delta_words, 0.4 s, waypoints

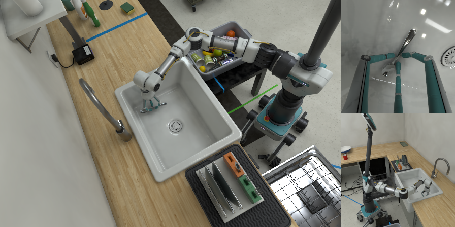R -297 1283 689, -1 100 -6, 33 -5 -94, 24, tips 0 -19 200, 16 9 199, -16 10 200. Base. Camera 1285, -13 89 44, 99 14 0

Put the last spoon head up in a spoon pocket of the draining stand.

R left 1 tipnear 1 cw 1 close 10t500505500i496498500m505497500 B500500500
